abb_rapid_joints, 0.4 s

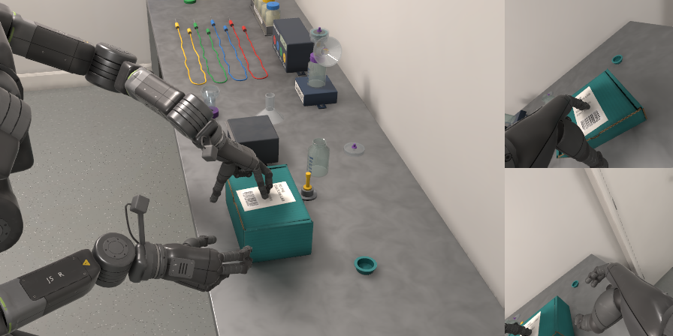R joints -46 44 12 132 -28 -28 149, 352 -348 167, 78 50 -38, 55 -84 0, 60, tips 15 10 125, 24 84 126, 6 84 125, -10 40 66, -22 39 59. L joints 60 -2 -80 79 27 -81 69, 469 -131 105, -5 1 -100, -98 17 5, 96, tips 15 9 124, 23 -102 126, 7 -110 124, -10 -41 66, -21 -39 60. Torso joints 373. Base. Camera -12 -1252 1009, 34 75 -57, 91 -41 0
T_ROB_R: MoveAbsJ [-46.3,44.5,11.9,131.8,-28.0,-28.4,148.8], vmax, fine, tool0;
T_ROB_R: g_MoveTo 59.6;
T_ROB_R: Set_thumb [14.5,9.5,124.6];
T_ROB_R: Set_index [23.5,84.1,125.8];
T_ROB_R: Set_middle [6.2,84.2,125.1];
T_ROB_R: Set_ring [-10.0,39.9,66.1];
T_ROB_R: Set_little [-21.6,39.3,59.4];
T_ROB_L: MoveAbsJ [60.3,-1.9,-80.2,79.4,26.7,-81.1,69.2], vmax, fine, tool0;
T_ROB_L: g_MoveTo 96.0;
T_ROB_L: Set_thumb [15.2,8.6,124.2];
T_ROB_L: Set_index [23.5,-102.1,125.5];
T_ROB_L: Set_middle [6.5,-110.0,124.4];
T_ROB_L: Set_ring [-9.6,-40.7,66.2];
T_ROB_L: Set_little [-21.2,-39.3,59.9];
Set_torso [373.1];
Set_base [0.0,0.0,0.0];

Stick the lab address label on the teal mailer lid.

T_ROB_R: g_MoveTo 59.7;
T_ROB_R: Set_thumb [14.6,9.3,124.6];
T_ROB_R: Set_index [23.5,84.3,125.8];
T_ROB_R: Set_middle [6.1,84.3,125.1];
T_ROB_R: Set_ring [-10.0,39.9,66.3];
T_ROB_R: Set_little [-21.0,39.5,58.6];
T_ROB_L: MoveAbsJ [57.8,0.4,-81.2,88.0,25.0,-86.4,72.9], vmax, fine, tool0;
T_ROB_L: g_MoveTo 94.8;
T_ROB_L: Set_thumb [15.3,8.5,124.3];
T_ROB_L: Set_index [23.5,-102.7,125.6];
T_ROB_L: Set_middle [6.5,-99.9,125.8];
T_ROB_L: Set_little [-21.0,-39.3,60.1];
Set_base [0.0,-0.1,0.0];
